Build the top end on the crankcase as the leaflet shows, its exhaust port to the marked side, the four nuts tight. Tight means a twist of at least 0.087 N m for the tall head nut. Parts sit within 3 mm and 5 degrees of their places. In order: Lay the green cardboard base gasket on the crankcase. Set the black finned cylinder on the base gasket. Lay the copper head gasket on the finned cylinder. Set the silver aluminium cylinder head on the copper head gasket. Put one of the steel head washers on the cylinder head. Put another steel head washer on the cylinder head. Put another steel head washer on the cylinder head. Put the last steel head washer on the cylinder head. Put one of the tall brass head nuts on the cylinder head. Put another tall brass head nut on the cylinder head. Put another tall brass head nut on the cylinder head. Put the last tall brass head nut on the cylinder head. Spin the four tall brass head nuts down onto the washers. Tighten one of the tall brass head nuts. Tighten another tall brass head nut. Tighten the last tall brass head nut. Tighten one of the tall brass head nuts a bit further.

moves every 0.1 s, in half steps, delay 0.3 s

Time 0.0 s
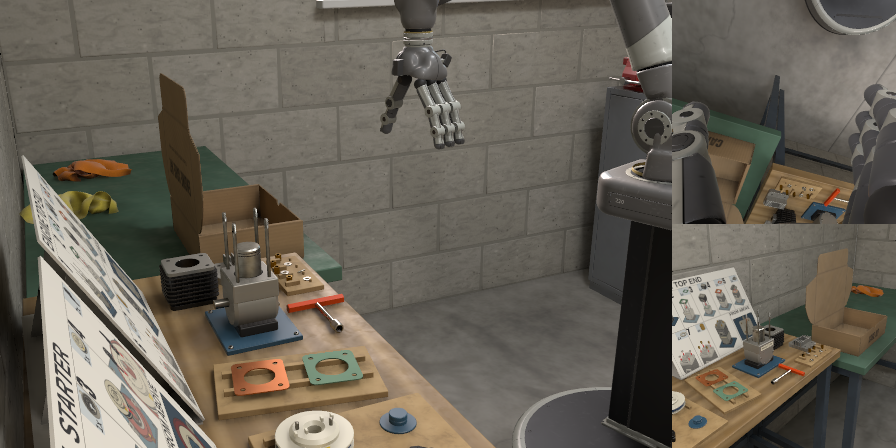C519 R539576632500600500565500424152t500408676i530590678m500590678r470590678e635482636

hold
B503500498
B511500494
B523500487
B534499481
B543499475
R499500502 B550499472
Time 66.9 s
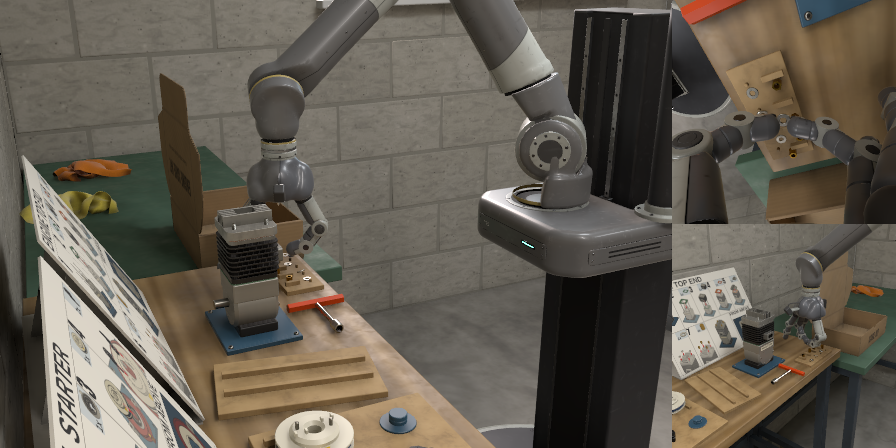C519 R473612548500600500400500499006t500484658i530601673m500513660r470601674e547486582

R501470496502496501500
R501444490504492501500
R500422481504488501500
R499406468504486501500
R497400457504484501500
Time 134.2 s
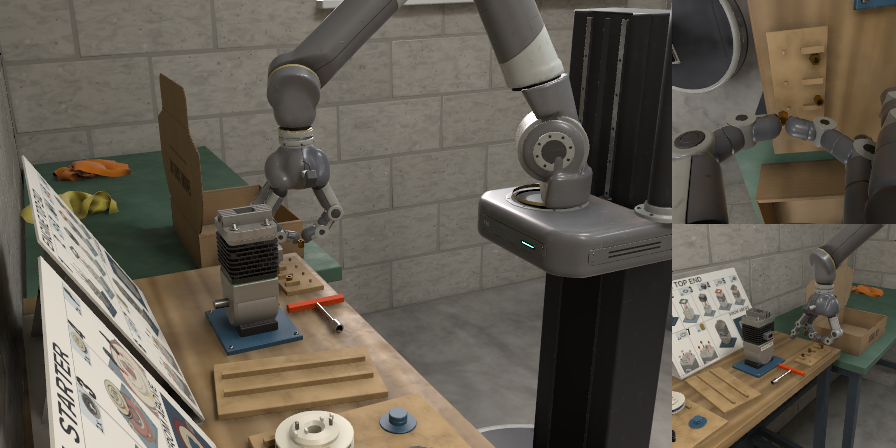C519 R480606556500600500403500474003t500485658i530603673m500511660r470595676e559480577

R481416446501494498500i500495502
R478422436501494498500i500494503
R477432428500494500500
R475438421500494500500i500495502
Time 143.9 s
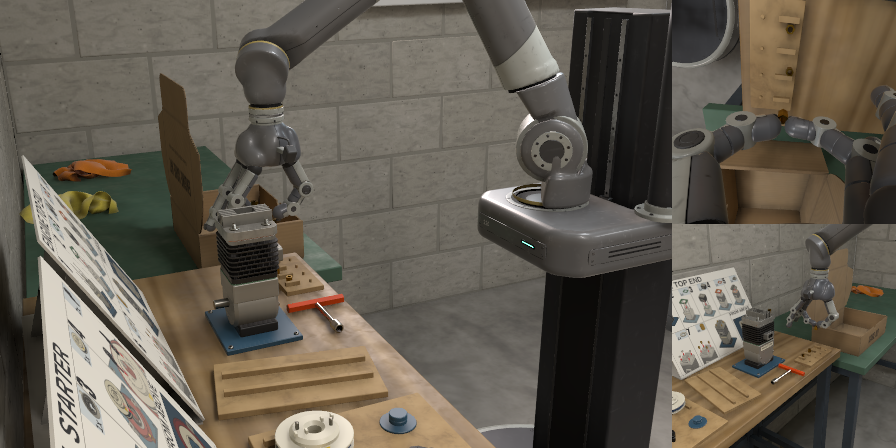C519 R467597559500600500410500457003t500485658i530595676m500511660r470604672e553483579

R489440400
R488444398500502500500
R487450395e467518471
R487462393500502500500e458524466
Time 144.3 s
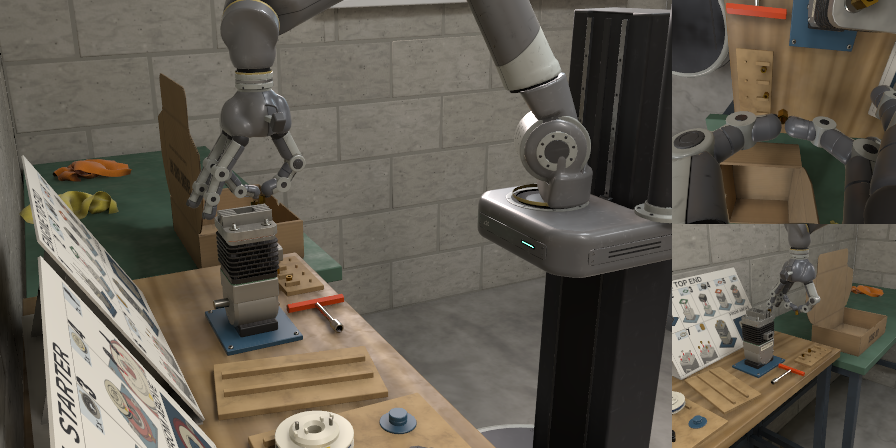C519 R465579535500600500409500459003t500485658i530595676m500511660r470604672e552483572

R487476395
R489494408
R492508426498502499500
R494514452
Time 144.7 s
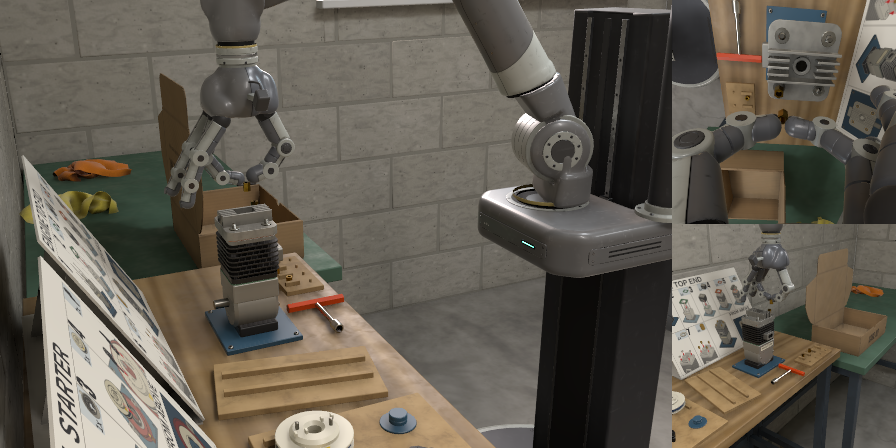C519 R462569512500600501408500460003t500485658i530595676m500511660r470604672e543489563

R496516474499500502500
R499510489
hold
hold
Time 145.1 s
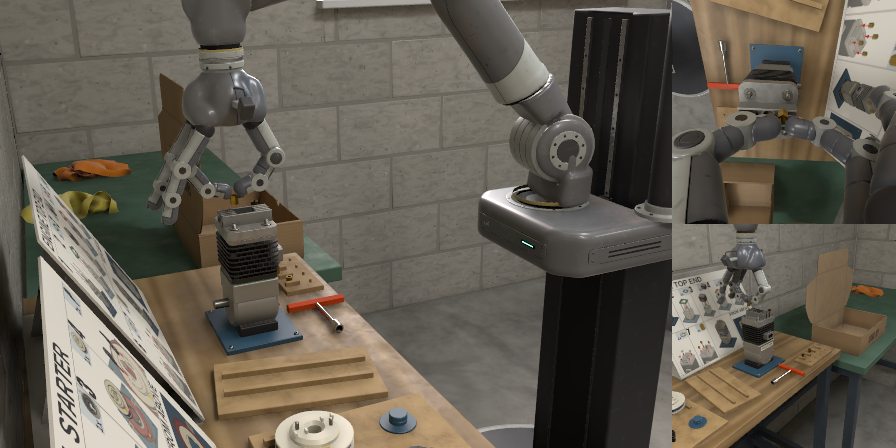C519 R460571497500600501408501461003t500485658i530595676m500511660r470604672e538493557

hold
R500502500
R500504500
R499510502
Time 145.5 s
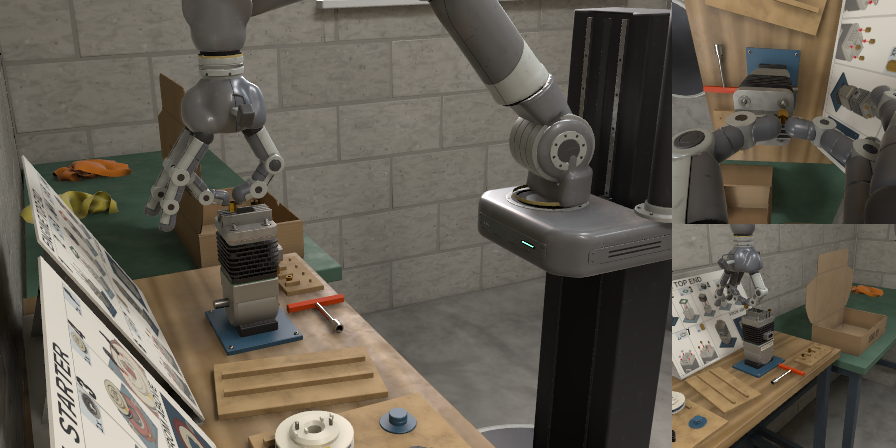C519 R460571497500600500408500461003t500485658i530595676m500511660r470604672e538493557

R499514502
R500516500
R500516500
R500512500
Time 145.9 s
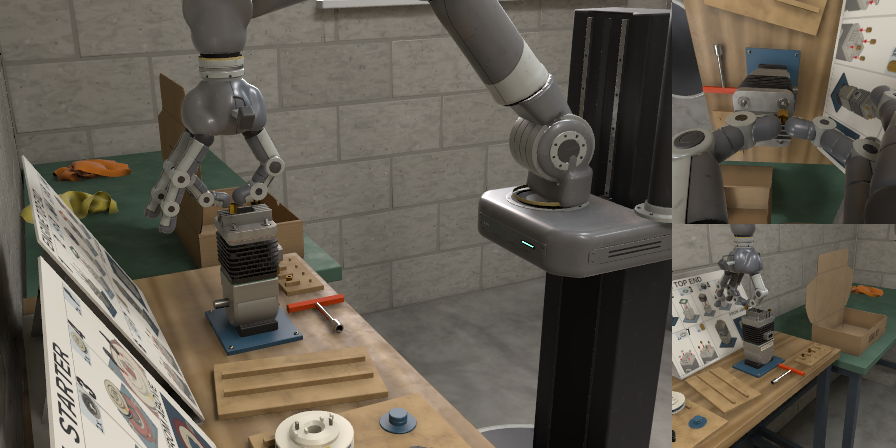C519 R460573497500600500408500461003t500485658i530595676m500511660r470604672e538493557

R500508500
R500504500
R500502500
hold
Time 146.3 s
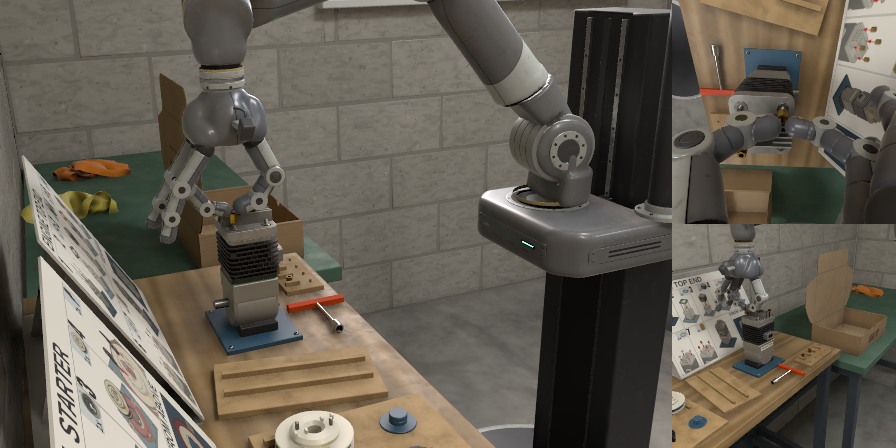C519 R460576497500600500408500461003t500485658i530595676m500511660r470604672e537494557

hold
Rt500503498m500496498
Rt500500499m500499500
Rt500498500m500502500
Rt500497500m500503500
Rt500495500m500505500
Rt500497500i500512494m500504500r500508494
Ri500517491m500503500r500510493
Ri500517490r500512492
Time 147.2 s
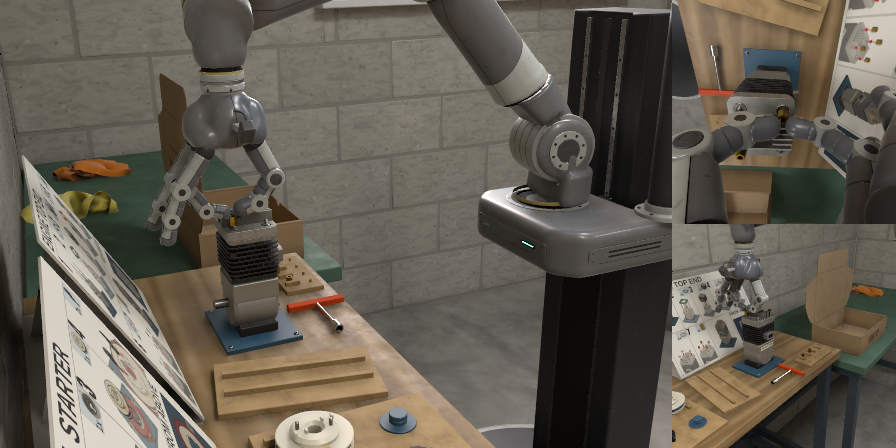C519 R460577497500600500408500461007t500483658i530595676m500513660r470604672e537494557

Ri500516489r500513490
Ri500513490r500510492
R499496502i500509493r500507494
R499490502i500505496
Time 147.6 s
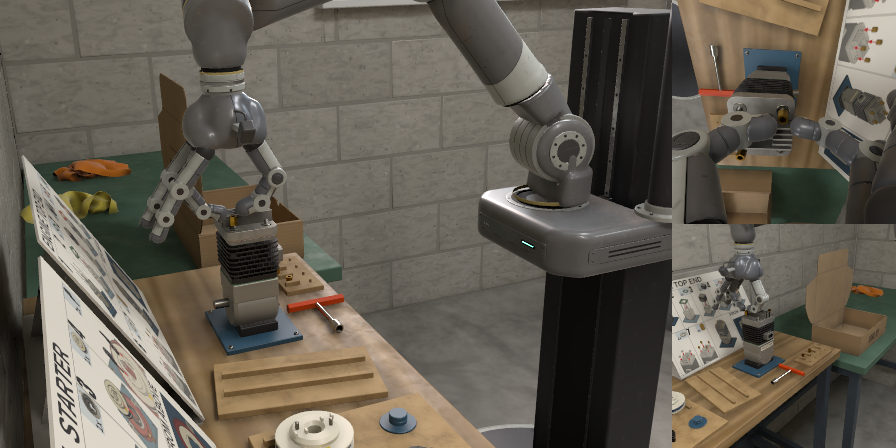C519 R460577497500600500408500461012t500481658i530612666m500517660r470615665e537494557

R503482511498502499500
R506474527500504500500r500501499
R509472551500506500500
R512478575500508500500
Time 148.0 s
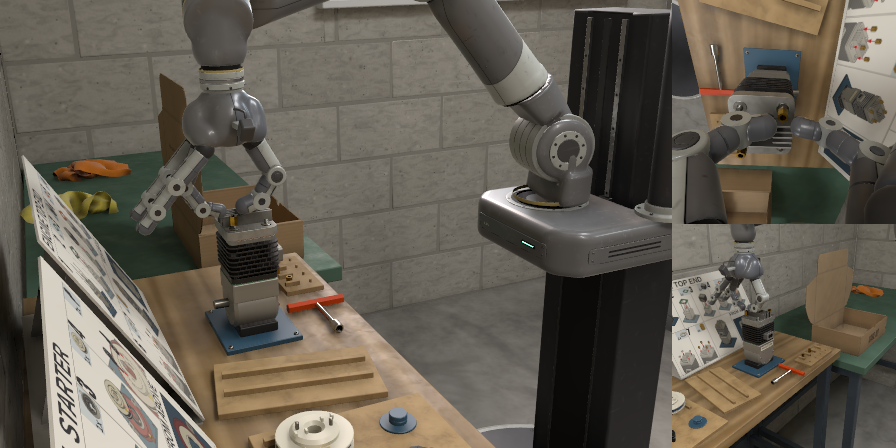C519 R460575497500600500408500461013t500481658i530624657m500517660r470624658e538493558

R514494595500508500500r500502498
R516512603501508498500
R517532606501510498500
R516546603501510498500
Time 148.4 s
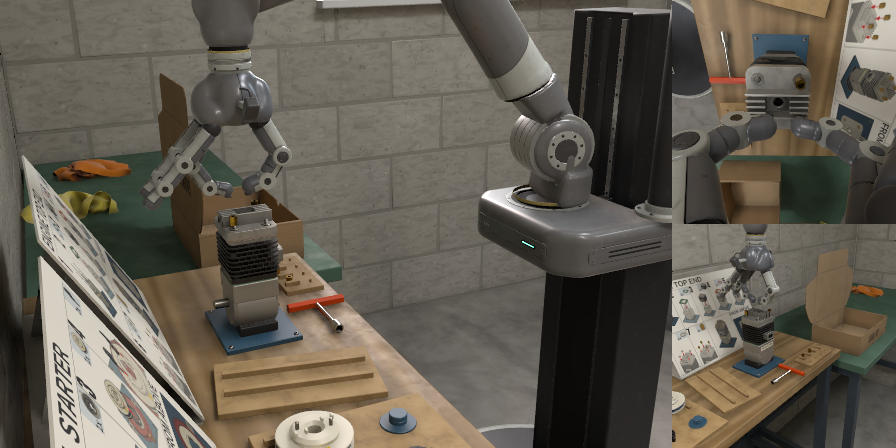C519 R462570508499600500406499465013t500481658i530625657m500517660r470623659e544488563

R516558595500510500500
R513572586500510500500
R512584575501510498500e496502526
R508592561500510500500
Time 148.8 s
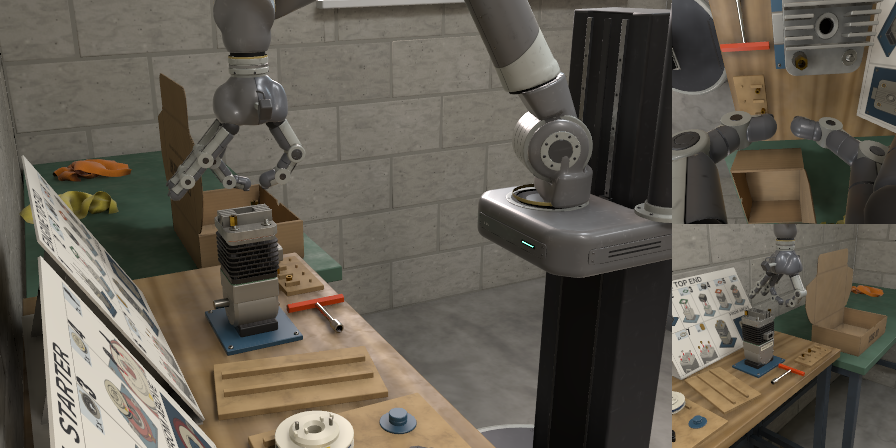C519 R466578534500600500404500472013t500481658i530625657m500517660r470623659e554482572

R506592546502508501500
R507586532502508501500
R505570518
R503548511500504500500
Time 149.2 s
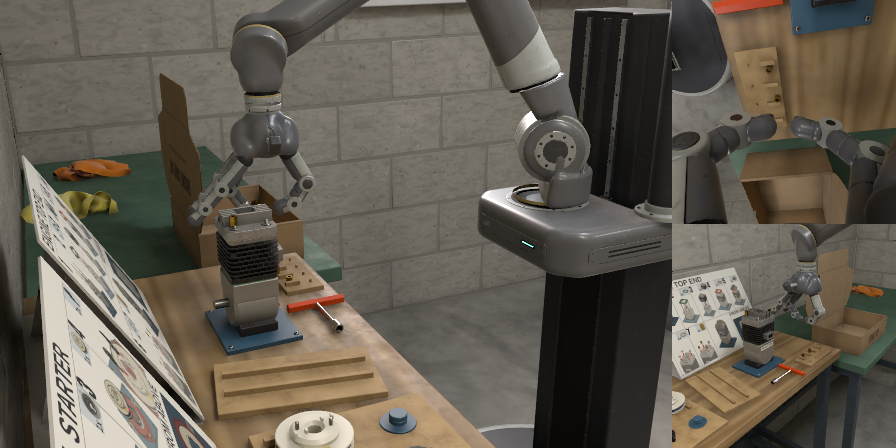C519 R468598549500600500402500480013t500481658i530625657m500517660r470623659e551484577

R501526504
hold
hold
hold
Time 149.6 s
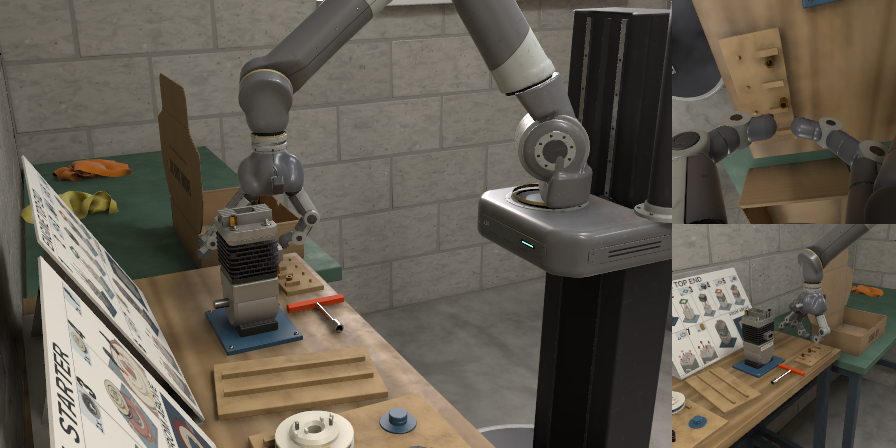C519 R469612553501600500401501484013t500481658i530624657m500517660r470623659e546486578

hold
R500506500499502502500
R500512500499504502500
R500520500500504500500
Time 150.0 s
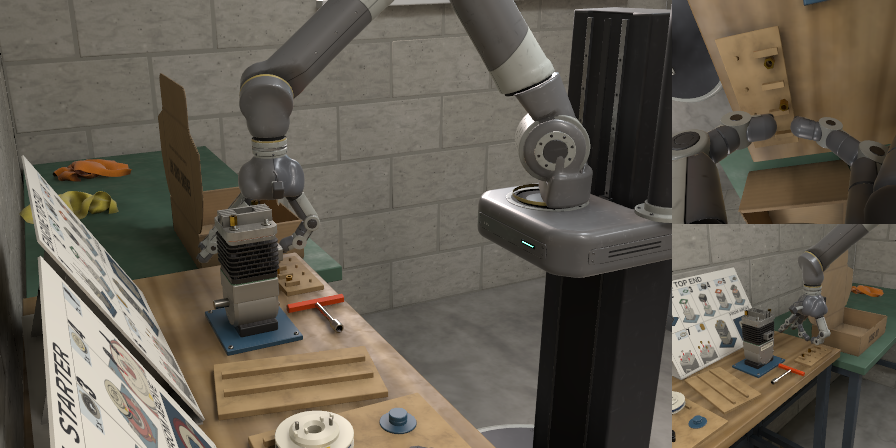C519 R469612553500600500401500484013t500481658i530624657m500517660r470623659e546486578

R500526500500504500500
R502526501500504500500
R502522501
R500514500
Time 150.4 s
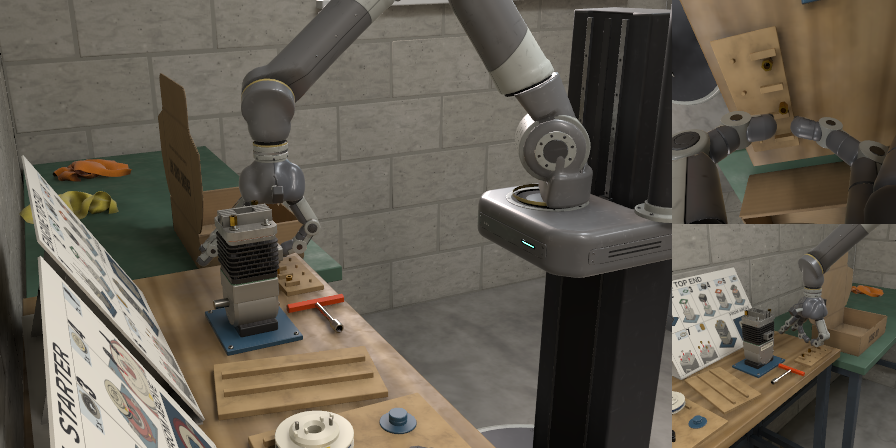C519 R469615553500600500401500487013t500481658i530624657m500517660r470623659e544487577

R500508500
hold
hold
hold
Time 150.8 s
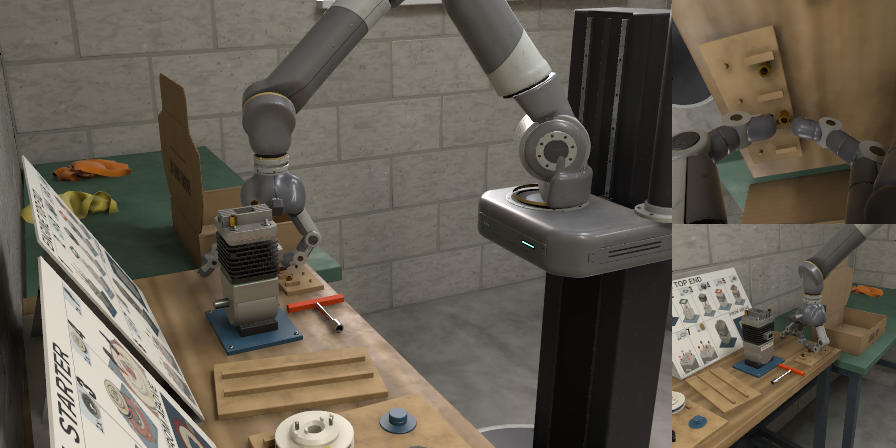C519 R469620553500600500401500488013t500481658i530624657m500517660r470623659e542488577

Rt500505500m500495500r500502498
hold
Rm500495500
Rt500504500m500495500
Rt500499500m500499500
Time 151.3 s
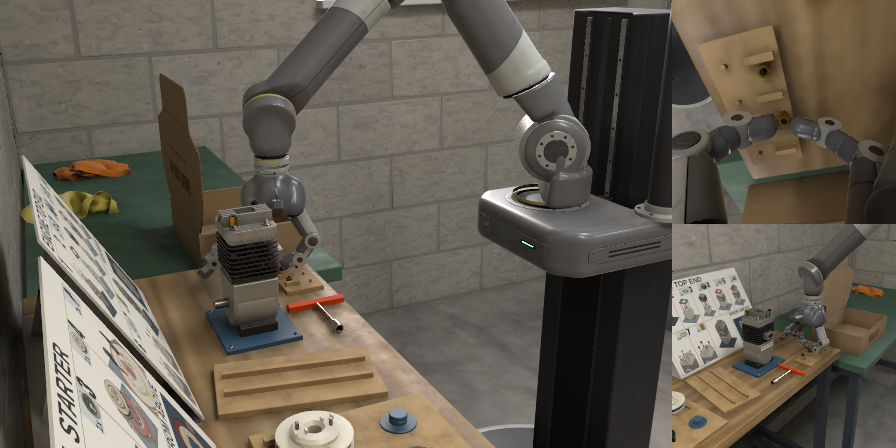C519 R469620553500600500401500488006t500484658i530624657m500513660r470622659e543488577

Rt500500499m500497498r500502498
Rt500502498i500496503m500495496r500499501
Ri500494505m500496497r500497502
R500498500t500503498i500494505m500495498r500496503
R500496500t500504498i500492506r500495504
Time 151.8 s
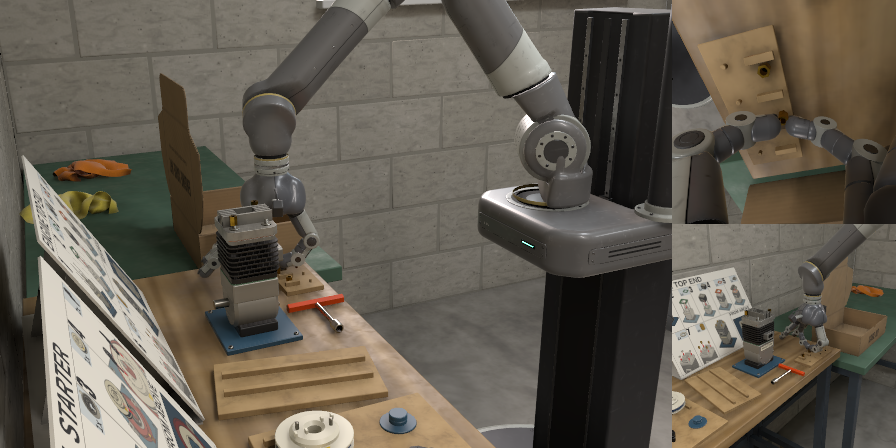C519 R469620553500600500401500488003t500484658i530624657m500511660r470621660e543488577

R500490500i500492506m500494498r500492506
R500482500t500505498i500492506m500493497r500492506
R500476500i500492505r500492505
R500472500i500492505m500492496r500493504
